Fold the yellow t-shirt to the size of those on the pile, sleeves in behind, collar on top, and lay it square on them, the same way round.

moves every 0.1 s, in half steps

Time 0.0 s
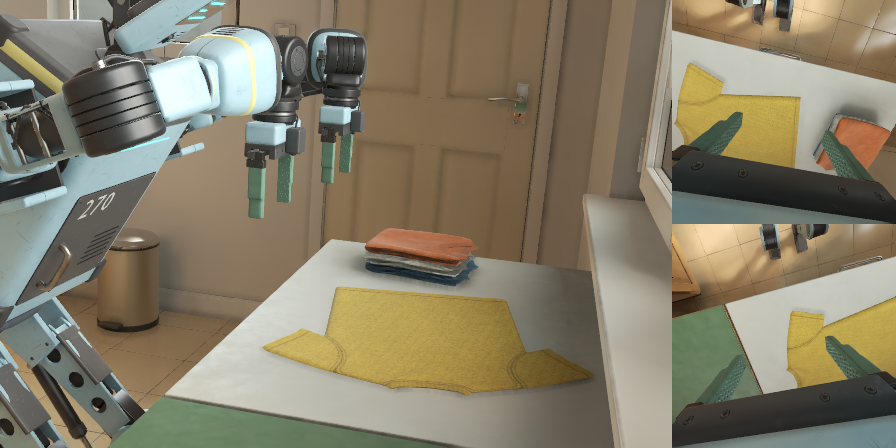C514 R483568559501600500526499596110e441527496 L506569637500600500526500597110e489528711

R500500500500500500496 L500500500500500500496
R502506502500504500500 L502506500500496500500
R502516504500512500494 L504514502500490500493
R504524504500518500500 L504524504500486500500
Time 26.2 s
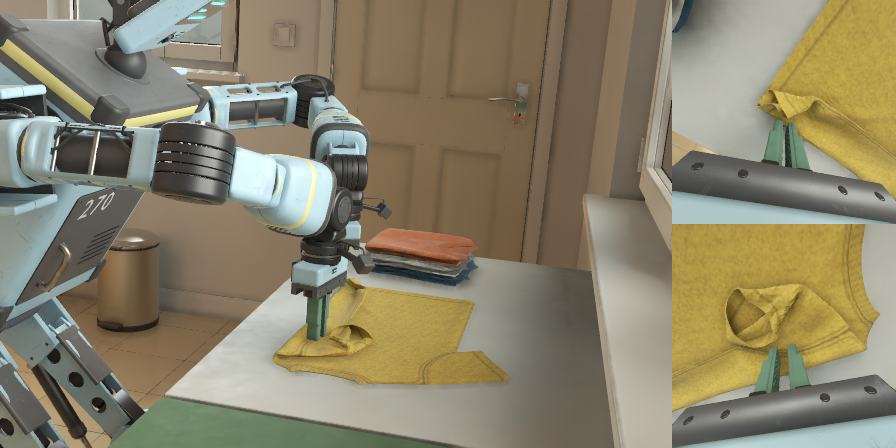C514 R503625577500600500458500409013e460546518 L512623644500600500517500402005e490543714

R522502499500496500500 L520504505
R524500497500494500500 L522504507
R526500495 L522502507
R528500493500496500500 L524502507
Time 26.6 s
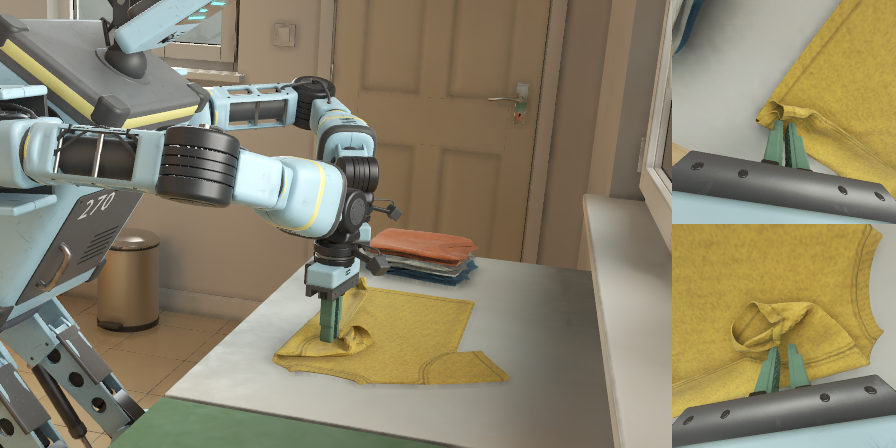C514 R509625576500600500462500408013e461547520 L517624645500600500517500402005e490544714

R530502491500496500500 L526504507
R530502491500496500500 L528504507
R530500489500496500500 L528502507
R533498487500496500500 L526502507e504492490
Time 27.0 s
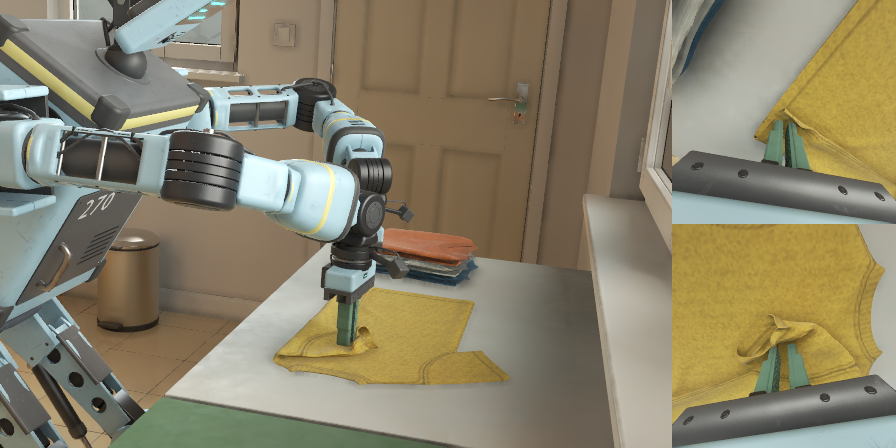C514 R515625574499600500465500406013e463549522 L523624647500600500517500402005e491545713

R533500487 L528502507e504492490
R532500489 L530500509e504500492
R535502487 L530502509e504510494
R537500485 L530500507e504504492
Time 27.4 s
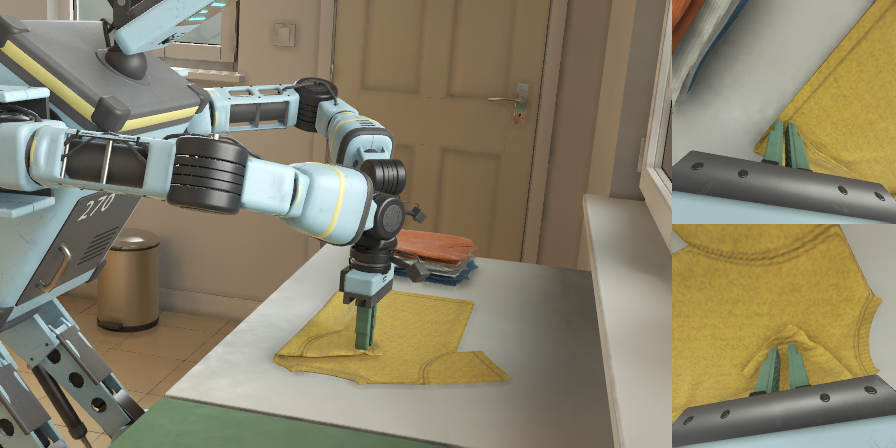C514 R523625571499600500465500406013e464551525 L529625648500600500517500402005e492545712

R537500485 L530500505e504504492
R535500485 L530500505500500500503e506504488
R533502485 L530500503502502500500
R533496487500498498500 L530492499500504498507
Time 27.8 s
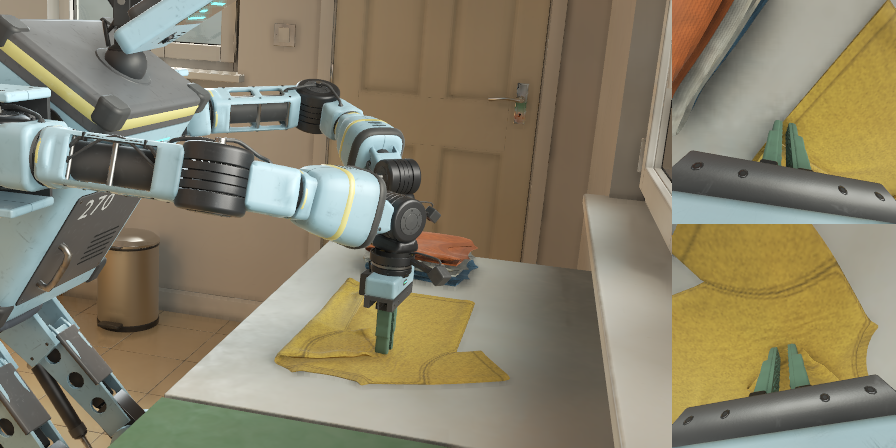C514 R530625567499600500465500406013e465553530 L536624649500600500516500401012e493545709

R531496487 L526488499500504500500
R530490489500496498504 L524480499500504500503
R526482491500494500500 L520478497500508500500
R520476493500492500504 L516480495500510500504
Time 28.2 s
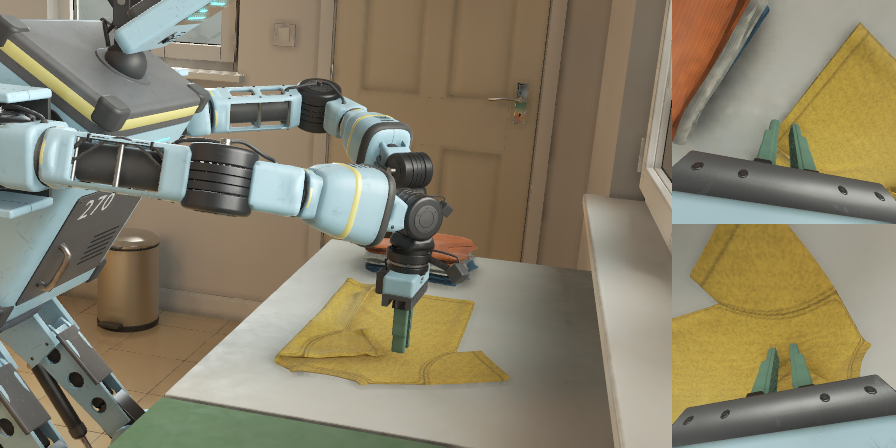C514 R536622565499600500469500405020e466554535 L541620648500600500511500401019e494545707

R516474495500490500500 L514480495500510500500
R510474494500488500503 L512480496500512500504
R508474496500488498500 L512480496500512498500
R508476496500488498504 L510480494500510498503
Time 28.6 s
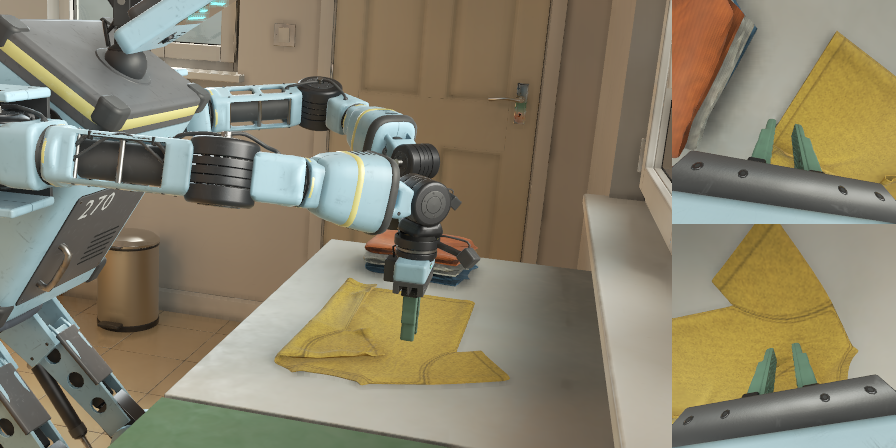C514 R539616564500600501478501403027e467552537 L543616647500600500503500400026e495543705

R506478496498488500500 L510478492500510500500
R506476498498490500503 L508478492500510500504
R506476498500490500500 L504480494500508500500
R502476498500490500504 L504480494500508500503
